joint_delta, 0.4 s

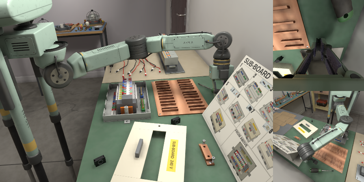R joints -30 95 86 55 -103 -92 70, 888 -19 43, -2 -21 -98, 100 -10 0, 12. Torso joints 616. Base. Camera 546 -808 527, -1 88 -47, 100 -3 -6

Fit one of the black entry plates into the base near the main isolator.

R438531487596471487459488 B500500500
